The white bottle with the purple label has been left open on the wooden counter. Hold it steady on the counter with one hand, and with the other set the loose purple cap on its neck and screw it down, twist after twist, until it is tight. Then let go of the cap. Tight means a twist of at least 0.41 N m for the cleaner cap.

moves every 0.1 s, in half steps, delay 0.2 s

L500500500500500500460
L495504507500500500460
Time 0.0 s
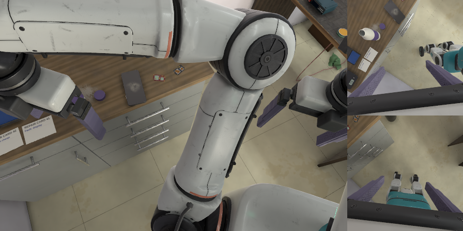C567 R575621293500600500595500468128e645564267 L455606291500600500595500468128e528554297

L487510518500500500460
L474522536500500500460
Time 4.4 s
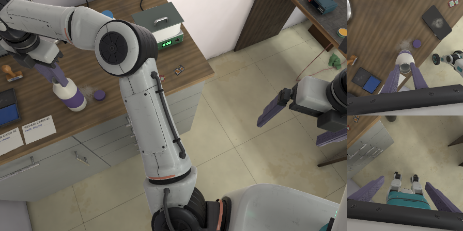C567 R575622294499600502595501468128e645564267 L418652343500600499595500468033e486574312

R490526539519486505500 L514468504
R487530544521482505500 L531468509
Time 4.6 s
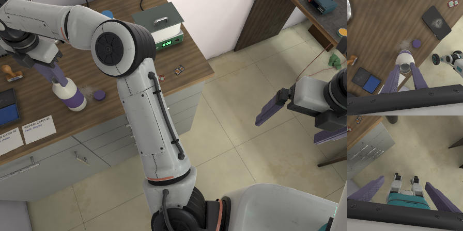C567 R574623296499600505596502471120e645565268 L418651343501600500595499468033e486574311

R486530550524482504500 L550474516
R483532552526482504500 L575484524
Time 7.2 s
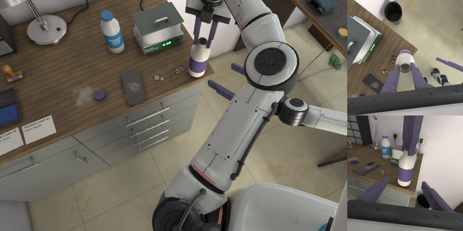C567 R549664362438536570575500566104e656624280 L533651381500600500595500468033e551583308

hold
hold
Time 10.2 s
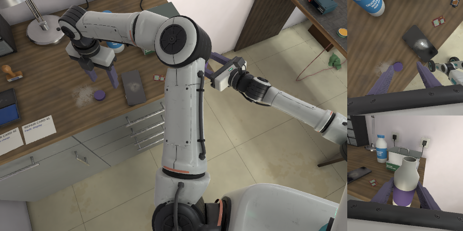C567 R531670384438535571575500566065e626629286 L444672353501600500595499468071e506581320

L486504496
hold
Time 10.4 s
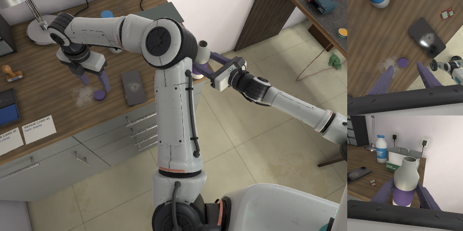C567 R531670384438535571575500566065e626629286 L440674351501600500595499468071e503582320

L500500500
hold
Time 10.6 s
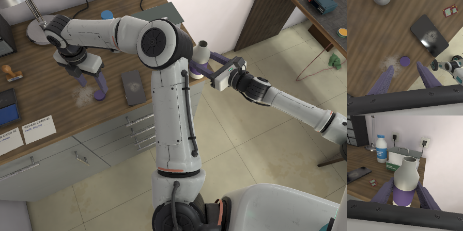C567 R531670384438535571575500566065e626629286 L439674351501600500595499468071e502582320

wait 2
L500512500500500500486
L500524500
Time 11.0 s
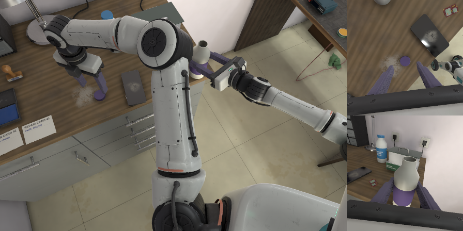C567 R531670384438535571575500566065e626629286 L439674351500600500595500468071e503582320

L500542500
L502556500
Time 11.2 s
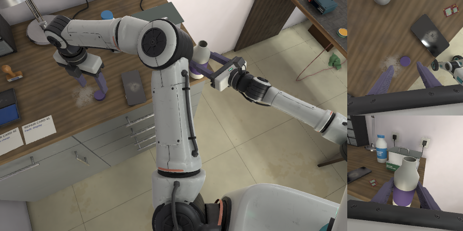C567 R531670384438535571575500566065e626629286 L439676351500600500595500468071e502584320

L500558502
L500548500
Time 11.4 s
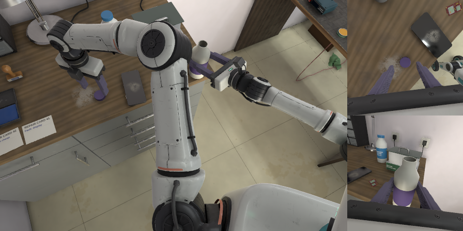C567 R531670384438535571575500566065e626629286 L439683351500600500595500468057e502587321

L500530500
L500514500
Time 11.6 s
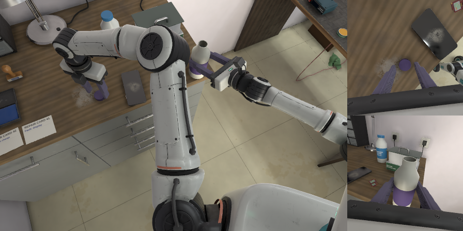C567 R531670384438535571575500566065e626629286 L439687351500600500595499468057e501590322

hold
hold
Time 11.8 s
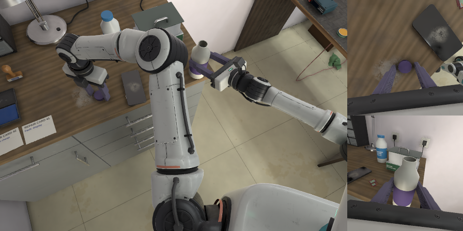C567 R531670384438535571575500566065e626629286 L439690351500600500595500468057e500591323

L500500502500500500460
L500500502500500500460
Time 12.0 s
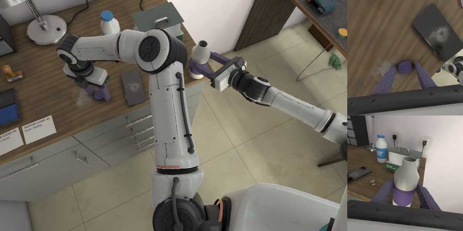C567 R531670384438535571575500566065e626629286 L439690351500600500595500468057e500591323

L500500500500500500460
L500500500500500500460
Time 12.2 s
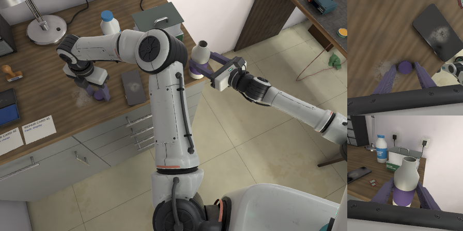C567 R531670384438535571575500566065e626629286 L439690351500600500595500468056e500591323

L500500500500500500460
hold
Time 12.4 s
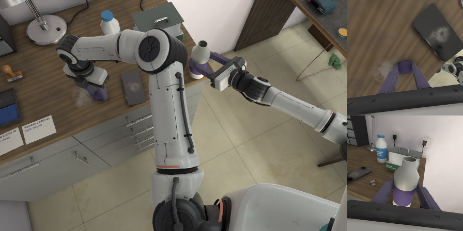C567 R531670384438535571575500566065e626629286 L439690351500600500595500468040e500591323

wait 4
L502492500
L506480501
L515468505
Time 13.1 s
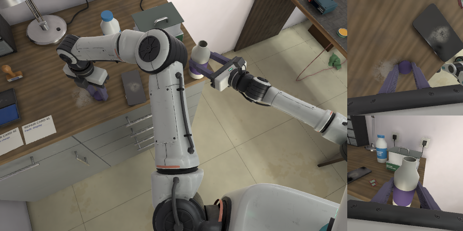C567 R531670384438535571575500566065e626629286 L439690351500600500595500468040e501591323

L529458509
L552446517
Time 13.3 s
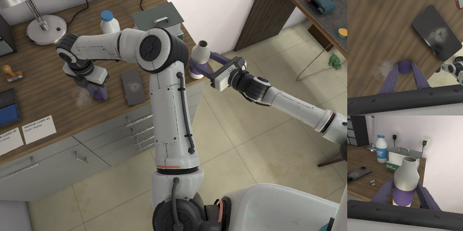C567 R531670384438535571575500566065e626629286 L440686351500600500595500468040e503588322

L573440524e563462486
L589442528e572466483
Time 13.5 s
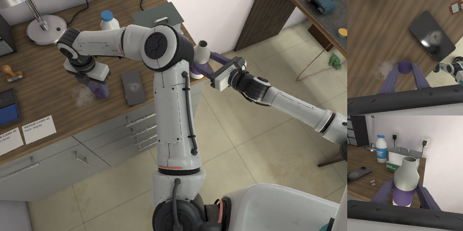C567 R531670384438534571575500566065e626629286 L446680353500600500595500468040e508585321

L595448529e574474482
L596452530e570480479
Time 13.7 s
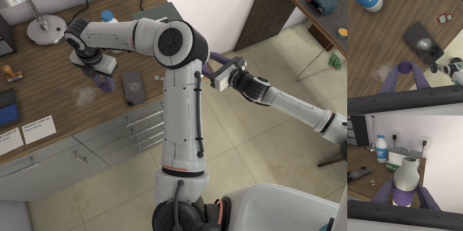C567 R531670384438534571575500566065e626629286 L455674356500600500595500468040e516581319

L596452530e567484476
L600450532e563486476
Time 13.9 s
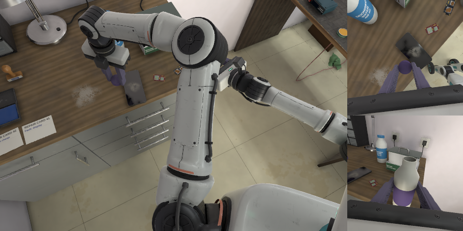C567 R531670384438534571575500566065e626629286 L463670359500600500595500468040e524579317

L604446535e559488473
L604448533e553490474
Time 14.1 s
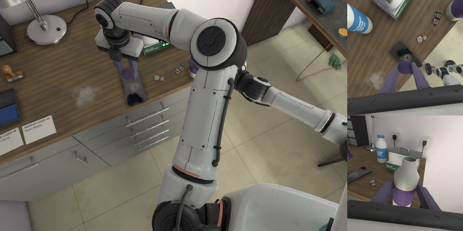C567 R531670384438534571575500566065e626629286 L474664362500600500595500468040e532577314

L598450530e544494477
L596454530e536496479
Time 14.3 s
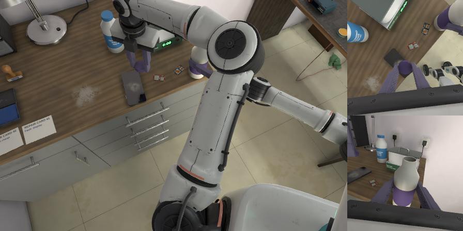C567 R531670384438534571575500566065e626629286 L489657367500600500595500468040e538576311

L594456531e529498482
L591462529e524502488
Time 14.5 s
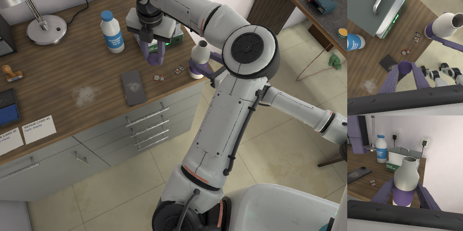C567 R531670384438534571575500566065e626629286 L499651370500600500595500468040e542576309

L587474528e522508491
L583486528e517512497
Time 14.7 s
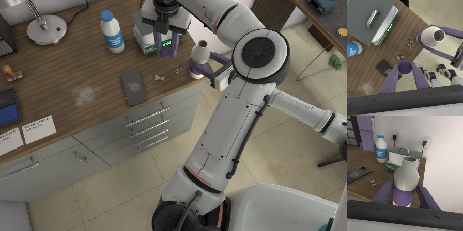C567 R531670384438534571575500566065e626629286 L507648373500600500595500468040e545576308

L579496525e512512498
L569502521
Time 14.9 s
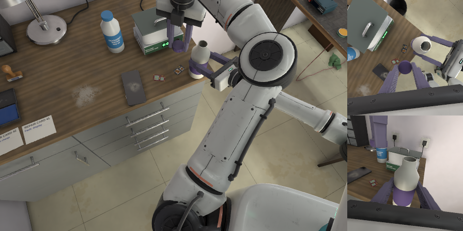C567 R531670384438534571575500566065e626629286 L517645376500600500595500468040e547577307

L560502520
L542502515
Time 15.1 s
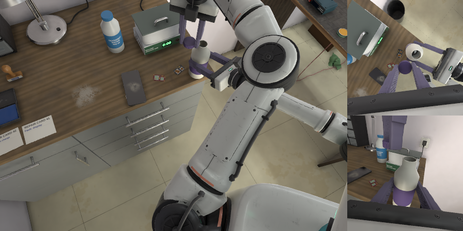C567 R531670384438534571575500566065e626629286 L525645379500600500595500468040e548579307

L525502508500500500500
hold
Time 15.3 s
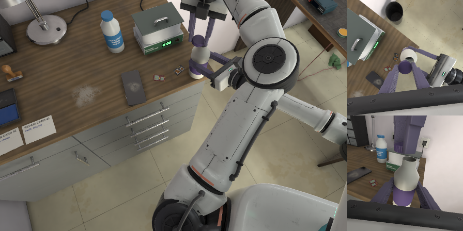C567 R531670384438534571575500566065e626629286 L532645381500600500595500468040e549580308

L502500500
hold
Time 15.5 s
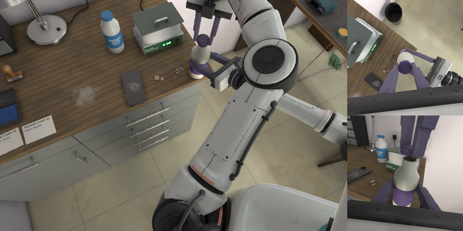C567 R531670384438534571575500566065e626629286 L533645381500600500595500468040e549581308

hold
L500502500
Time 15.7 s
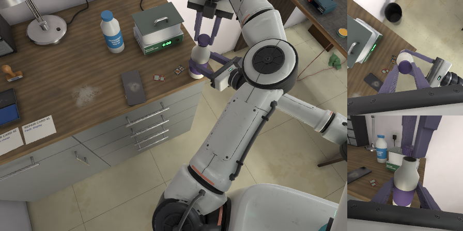C567 R531670384438534571575500566065e626629286 L533645381500600500595500468040e549581308

L500506500
L500508500
L500510500
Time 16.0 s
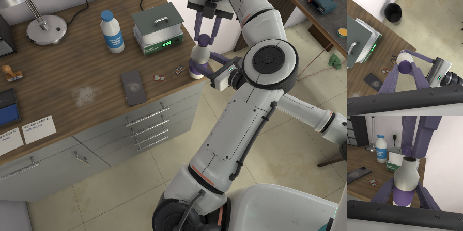C567 R531670384438534571575500566065e626629286 L533646381500600500595500468040e549581308

L500510500
L500510500
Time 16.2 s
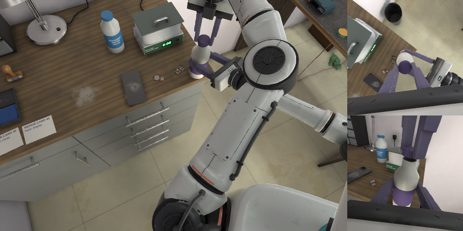C567 R531670384438534571575500566065e626629286 L533647381500600500595500468040e550581308

L500510500
L500510500
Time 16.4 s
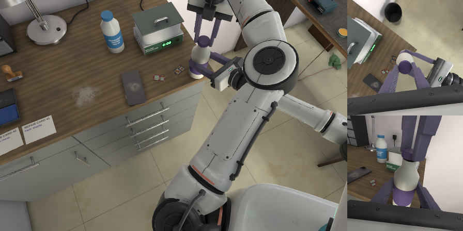C567 R531670384438534571575500566065e626629286 L533648381500600500595500468040e550582308

L500510500
L500514500
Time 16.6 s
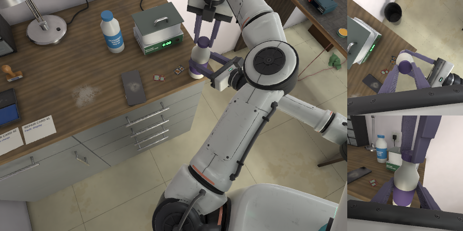C567 R531670384438534571575500566065e626629286 L533648381500600500595500468040e550582308

L500500500
hold
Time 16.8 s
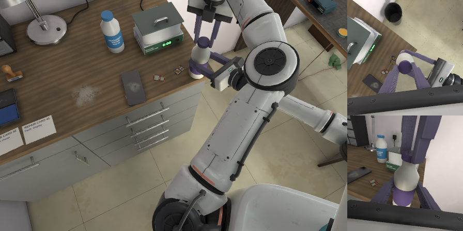C567 R531670384438534571575500566065e626629286 L533648381499600500595501468040e550582308

hold
hold
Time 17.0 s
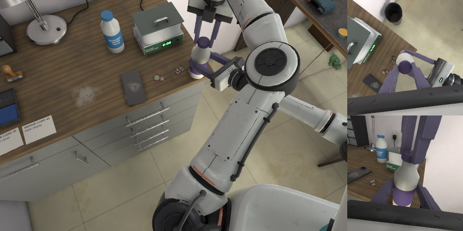C567 R531670384438534571575500566065e626629286 L533648381500600500595500468040e550582308

hold
hold
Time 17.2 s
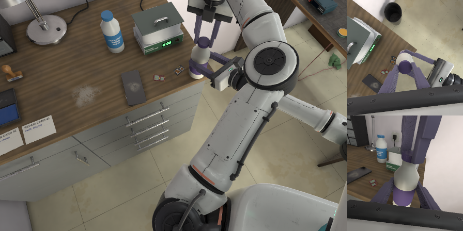C567 R531670384438534571575500566065e626629286 L533648381500600500595500468040e550582308

L498502502
hold
